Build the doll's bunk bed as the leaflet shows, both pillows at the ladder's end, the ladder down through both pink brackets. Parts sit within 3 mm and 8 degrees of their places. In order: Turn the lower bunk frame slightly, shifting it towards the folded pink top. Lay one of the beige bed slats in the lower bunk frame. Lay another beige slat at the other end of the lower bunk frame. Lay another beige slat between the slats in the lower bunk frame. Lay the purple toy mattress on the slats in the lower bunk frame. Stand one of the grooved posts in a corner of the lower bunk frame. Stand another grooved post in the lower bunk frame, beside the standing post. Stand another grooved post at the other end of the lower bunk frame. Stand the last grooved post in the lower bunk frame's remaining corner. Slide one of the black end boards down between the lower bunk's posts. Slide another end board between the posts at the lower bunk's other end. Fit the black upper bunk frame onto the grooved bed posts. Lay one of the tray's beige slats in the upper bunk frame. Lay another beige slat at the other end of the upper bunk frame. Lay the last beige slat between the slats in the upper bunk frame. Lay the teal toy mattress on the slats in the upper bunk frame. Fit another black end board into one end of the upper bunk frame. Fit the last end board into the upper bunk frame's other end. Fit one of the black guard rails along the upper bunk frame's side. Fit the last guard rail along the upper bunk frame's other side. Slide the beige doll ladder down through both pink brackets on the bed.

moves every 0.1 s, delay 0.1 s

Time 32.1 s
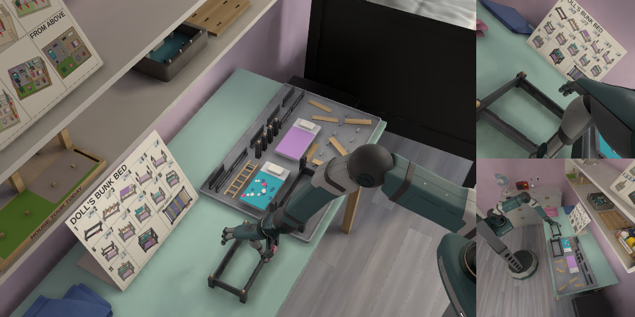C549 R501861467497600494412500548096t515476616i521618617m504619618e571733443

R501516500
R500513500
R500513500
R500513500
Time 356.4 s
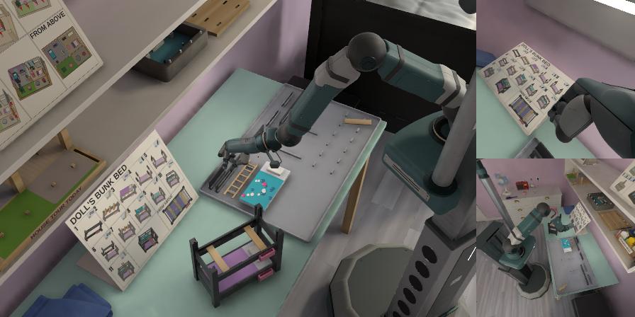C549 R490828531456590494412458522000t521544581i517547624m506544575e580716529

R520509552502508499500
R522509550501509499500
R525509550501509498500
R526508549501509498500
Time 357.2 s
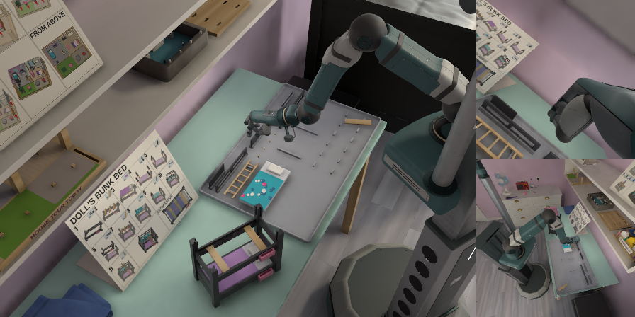C549 R511836573461592508418461543000t521544581i517547624m506544575e585716550

R535509543500510498500
R537509542501510498500
R539510540501509497500
R539510538500510497500
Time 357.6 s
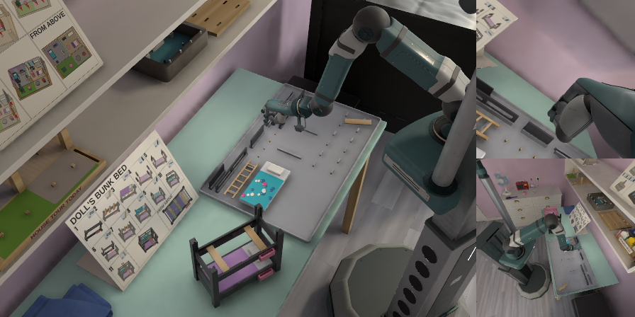C549 R527840591465593514424463554000t521544581i517547624m506544575e590717560

R541510537500510498500
R543509535501510498500
R545510533500510498500
R546510531500510498500
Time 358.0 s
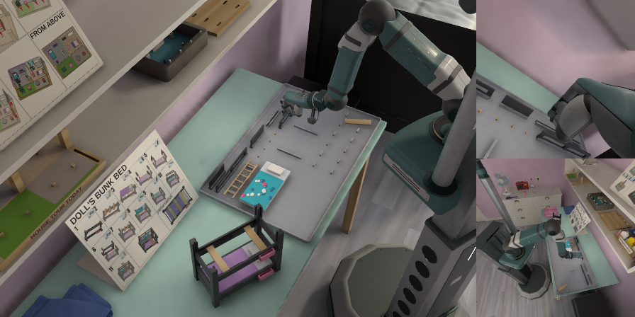C549 R545844605470594518432466565000t521544581i517547624m506544575e597719570

R547510529500510497500
R548510527500510497500
R550510524500511498500
R551511522499511498500
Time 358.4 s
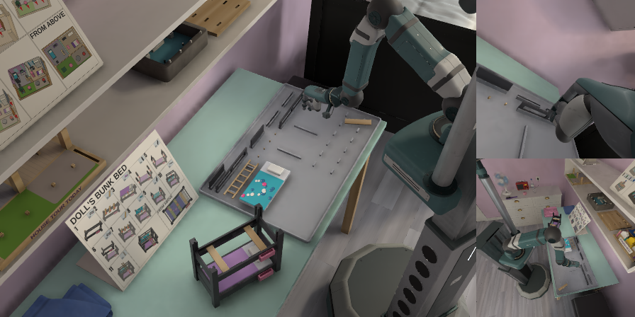C549 R565849617476595522441468575000t521544581i517547624m506544575e605721580

R552511520499511497500
R553511517500511497500
R553511514500511498500
R553511512499511498500
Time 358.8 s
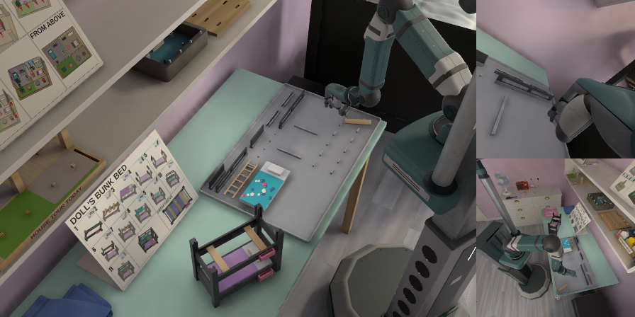C549 R587854624483596524453471583000t521544581i517547624m506544575e615724588

R554511510499511497500
R555512507499511497500
R545516504499510498500
R529524502499506499500
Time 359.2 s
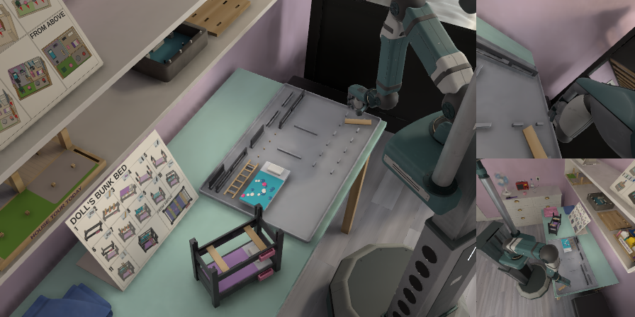C549 R609859627490596525467473591000t521544581i517547624m506544575e627729596

R515522501500503499500
R507512501
hold
hold
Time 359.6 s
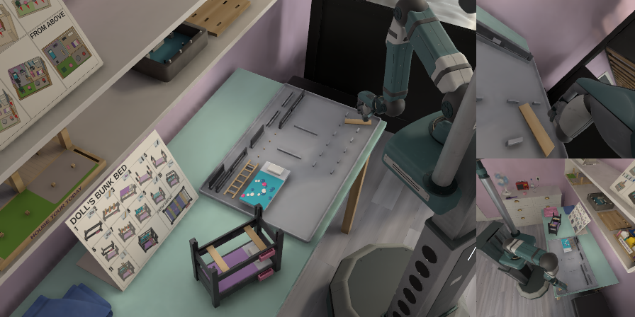C549 R615866627492597525471474592000t521544581i517547624m506544575e628735599

hold
R500507500
R500514500
R500518499
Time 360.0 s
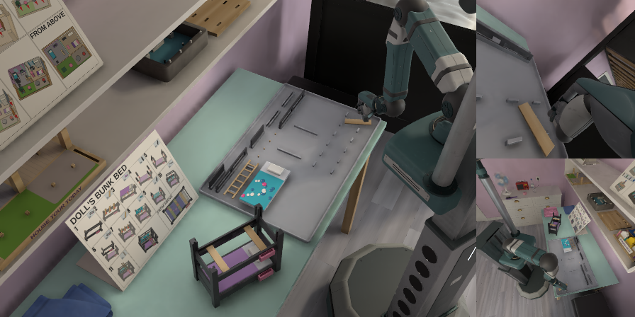C549 R615868627492597525470474592000t521544581i517547624m506544575e628738599

R500517499
R500512497
R499506494500499500500
R499503489
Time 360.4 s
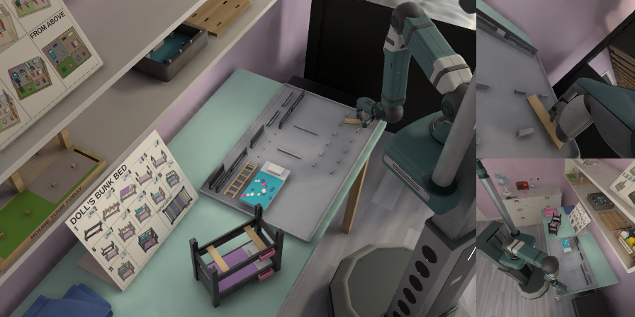C549 R615874626492597525470474592000t521544581i517547624m506544575e627743600

R498500487500498500500
R498497490
R499492495
R500480498
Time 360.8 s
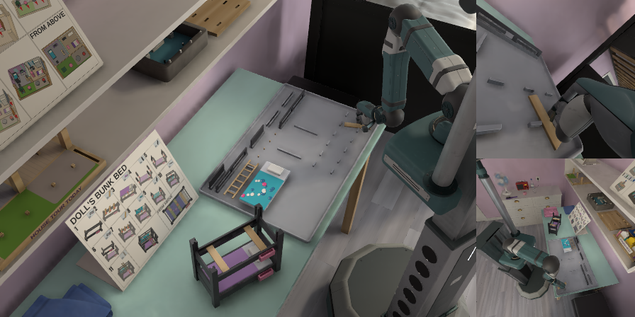C549 R614873622492597525468474591000t521544581i517547624m506544575e626743600

R500470500
R500478500
hold
hold
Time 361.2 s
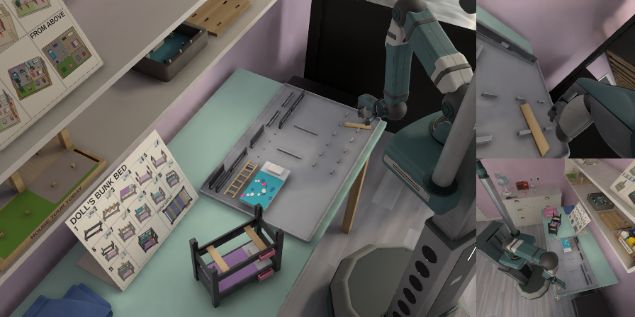C549 R614864621491597525468474591000t521544581i517547624m506544575e627734598

hold
R484502506500496500500
R469504511500494500500
R476503508500495500500
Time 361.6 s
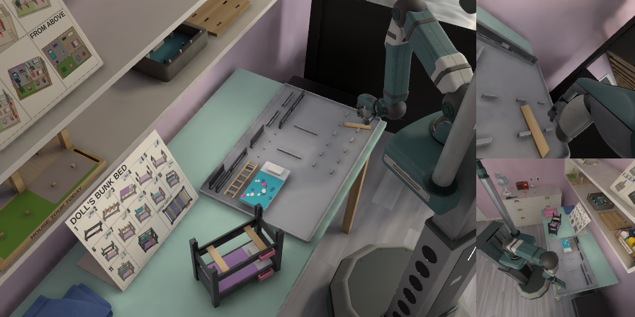C549 R610865623491597524465474590000t521544581i517547624m506544575e623734597

R491501502
hold
hold
R499507500
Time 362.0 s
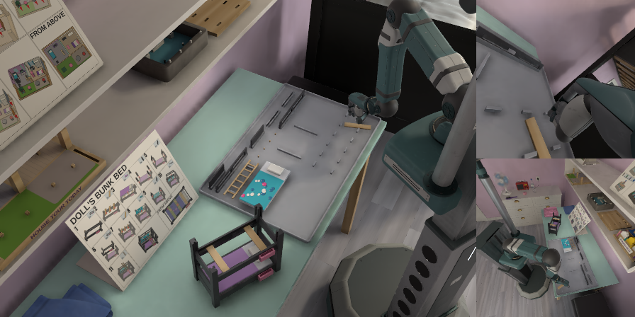C549 R606866625490597524463474589000t521544581i517547624m506544575e622734596

R500513499
R501516499
R500515499
R499512498
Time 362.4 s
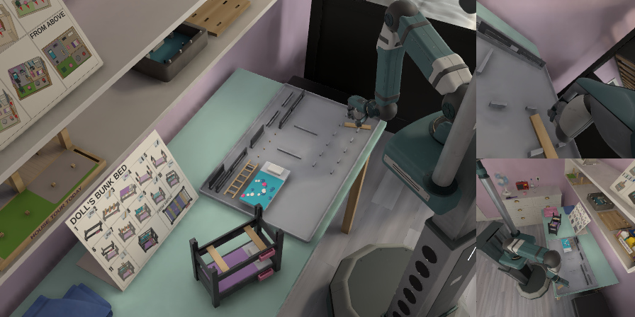C549 R606871624490597524463474589000t521544581i517547624m506544575e621741598

R500509495
R500505492500499500500
R499501490
R499496492500499500500
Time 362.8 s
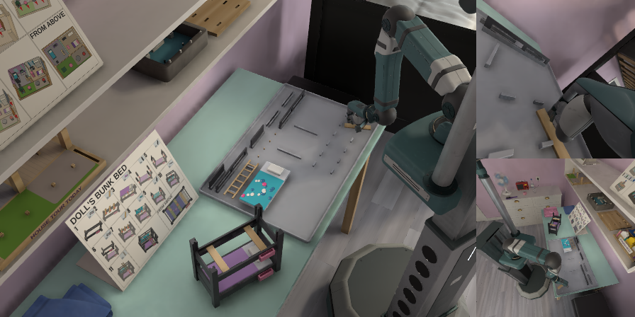C549 R606874622490597524462474589000t521544581i517547624m506544575e620744598

R499491496
R500480500
R500472501
R500479500
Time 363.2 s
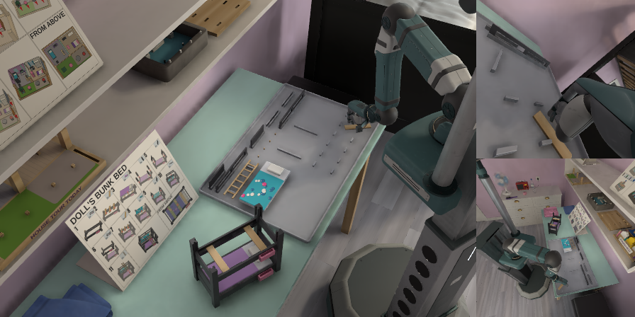C549 R605868621489597524461474588000t521544581i517547624m506544575e621736596

R500492500
hold
hold
hold
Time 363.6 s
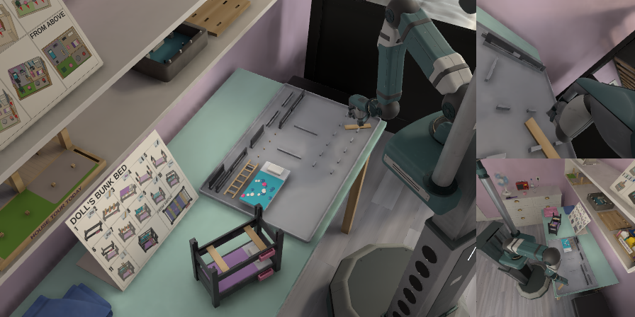C549 R605865621490597524461474588000t521544581i517547624m506544575e621733595

R498502501
R495504503500499500500
R496504502
hold
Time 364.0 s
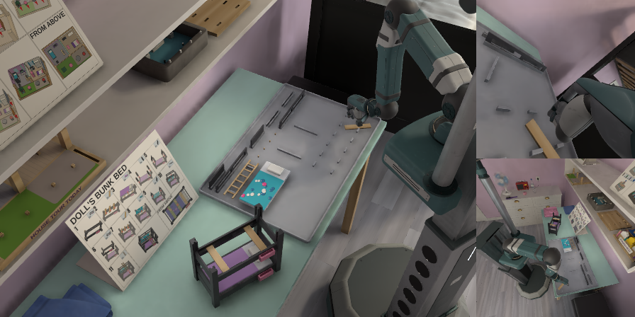C549 R604866621489597524460474588000t521544581i517547624m506544575e620735595

hold
hold
R500507500
R500514500
R500517500
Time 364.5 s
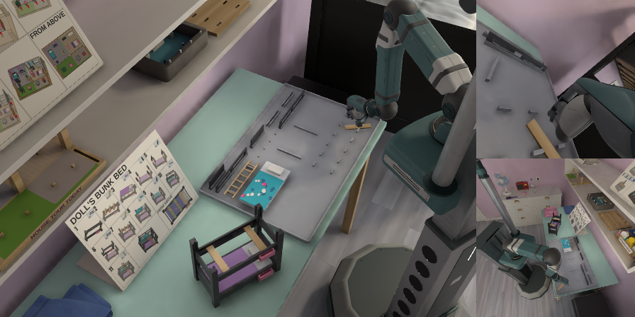C549 R604868621489597524460474588000t521544581i517547624m506544575e620738596

R500516499
R501512497
R501507495
R501500495
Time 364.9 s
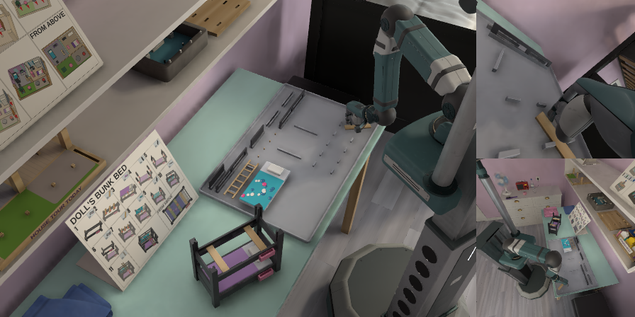C549 R604874621489597524460474588000t521544581i517547624m506544575e619743597

R500493496
R500479499
R500470500
R500479500
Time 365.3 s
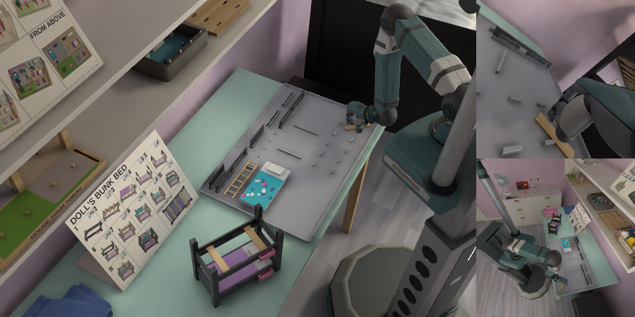C549 R604868619489597524460474588000t521544581i517547624m506544575e620735595

R500493500
hold
hold
hold
